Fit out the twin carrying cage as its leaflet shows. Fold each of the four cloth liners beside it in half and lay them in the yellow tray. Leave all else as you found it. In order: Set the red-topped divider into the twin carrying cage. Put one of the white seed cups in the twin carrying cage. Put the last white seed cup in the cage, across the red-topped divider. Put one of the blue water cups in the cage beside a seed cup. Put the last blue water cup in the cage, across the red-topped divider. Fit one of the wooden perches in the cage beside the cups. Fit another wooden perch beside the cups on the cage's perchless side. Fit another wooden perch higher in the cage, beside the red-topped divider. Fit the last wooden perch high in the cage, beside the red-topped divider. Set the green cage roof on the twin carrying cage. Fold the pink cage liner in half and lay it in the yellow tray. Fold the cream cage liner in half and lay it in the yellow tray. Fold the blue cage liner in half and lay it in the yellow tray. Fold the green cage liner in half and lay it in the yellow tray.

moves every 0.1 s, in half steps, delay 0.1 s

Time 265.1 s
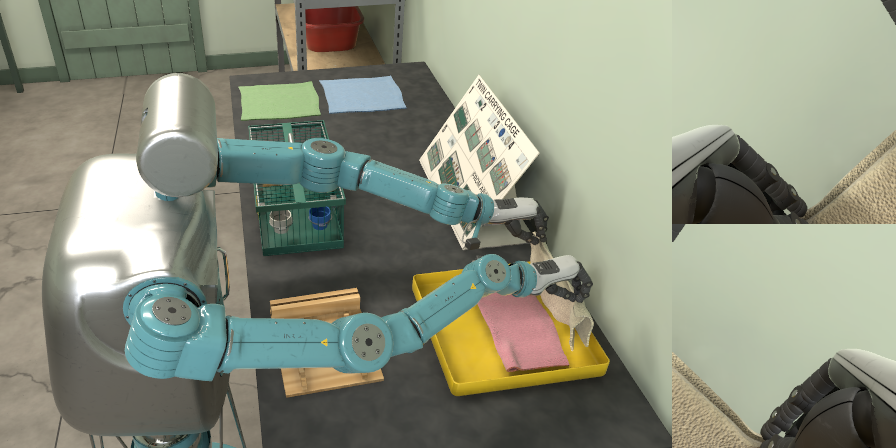C538 R615727485560579511578439515000t515538624i522551626m503546624e507702435 L609727529560579507421561491000t515464625i522449626m503451626e492694549

R497524497e499504499 L499524499
R486518497e499520482 L487518498
R477514497e501530466 L479514498
R473510495500500503500e497530465 L473508498501500501500
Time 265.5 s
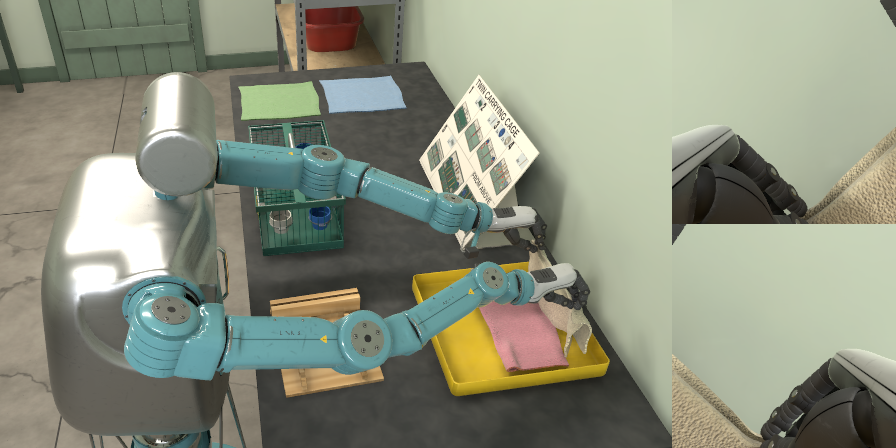C538 R613730485560579511578439515000t515538624i522551626m503546624e507705432 L607731529561579507421561491000t516464625i522449626m503451626e491696550

R473514495e498528469 L472512496500500503500
R476514495498500504500 L475516497498500504500
R476522498498500504500 L477522497500500506500
R479522498500500506500 L479522498500500506500
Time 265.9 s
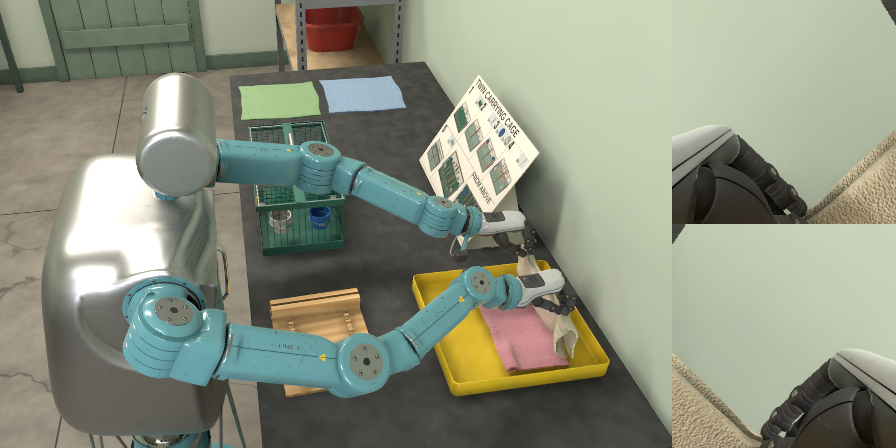C538 R608734484558581511579441515000t515538624i522551626m503546624e506710426 L601734528559581507420559491000t516464625i522449626m503451626e489698556

R477524497500500506500 L479524498
R479522495498500504500 L479524498498500504500
R479526495498500504500 L477524497500500506500e495502513
R480524497500500506500 L479524498500500506500
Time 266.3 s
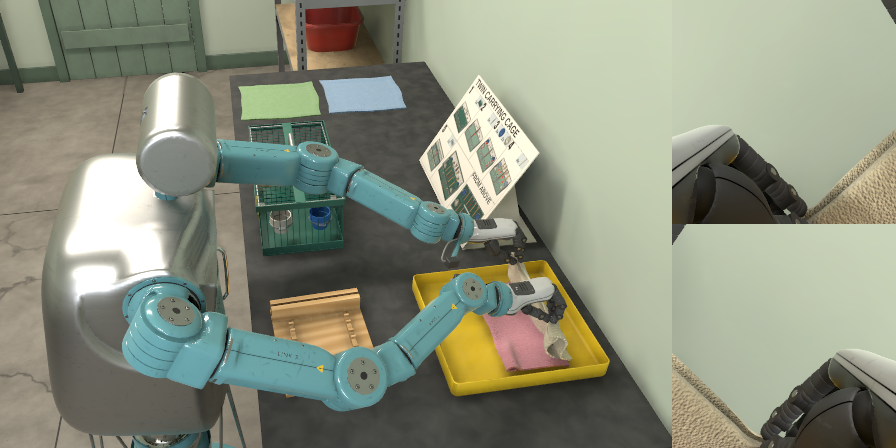C538 R604738483556583510581444515000t515538624i522551626m503546624e505713423 L597738527556583506418556491000t516464625i522449626m503451626e488700559

R479524498498500507500 L479522498500500506500
R477524497498500507500 L477524497498500507500
R479524495498500507500 L479522498498500507500
R477522497498500507500 L479524498500500508500
